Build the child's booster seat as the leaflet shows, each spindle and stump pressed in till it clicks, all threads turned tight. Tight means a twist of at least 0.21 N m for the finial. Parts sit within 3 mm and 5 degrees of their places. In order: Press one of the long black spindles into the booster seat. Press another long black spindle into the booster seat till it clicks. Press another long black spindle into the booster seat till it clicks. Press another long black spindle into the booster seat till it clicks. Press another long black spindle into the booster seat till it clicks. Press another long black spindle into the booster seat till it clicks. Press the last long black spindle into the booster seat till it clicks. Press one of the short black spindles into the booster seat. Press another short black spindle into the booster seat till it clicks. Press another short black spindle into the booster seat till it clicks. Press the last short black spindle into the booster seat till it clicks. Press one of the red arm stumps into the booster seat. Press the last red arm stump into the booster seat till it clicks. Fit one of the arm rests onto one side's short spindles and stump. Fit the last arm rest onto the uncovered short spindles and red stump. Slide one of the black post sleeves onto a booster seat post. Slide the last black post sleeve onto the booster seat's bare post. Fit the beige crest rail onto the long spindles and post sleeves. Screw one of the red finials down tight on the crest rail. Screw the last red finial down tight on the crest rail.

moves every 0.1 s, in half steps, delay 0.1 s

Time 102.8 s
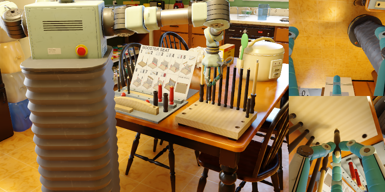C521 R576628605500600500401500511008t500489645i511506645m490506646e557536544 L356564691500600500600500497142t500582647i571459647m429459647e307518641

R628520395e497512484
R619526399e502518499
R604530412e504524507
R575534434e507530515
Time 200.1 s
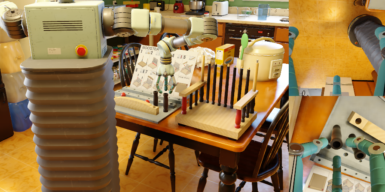C521 R518648641500600500419500559039t500472646i524514646m476514646e559559591 L355564691500600500600500497142t500582647i571459647m429459647e307518641

R500534497t500504500i497499500m503498500
R500528497t500512500i490495500m510494500e494510515
R499518498t500512500e494506515
R499508498t500505500i493496500
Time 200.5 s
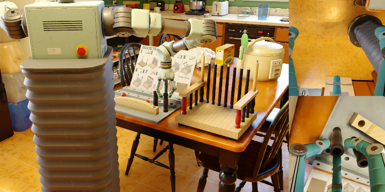C521 R519654641500600500419500559027t500480647i519511646m481511647e558562592 L355564691500600500600500497142t500582647i571459647m429459647e307518641

Rt500507496i490494495m510494495
Rt500518489i477486484m524487484
R499496498t500528482i467481473m534481473
R499476498i466482473m534482473
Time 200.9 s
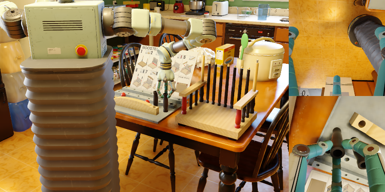C521 R519654641500600500419500559021t500483646i517509646m484509646e558561593 L355564691500600500600500497142t500582647i571459647m429459647e307518641

R500448497
R509408495
R519380492
R542362485
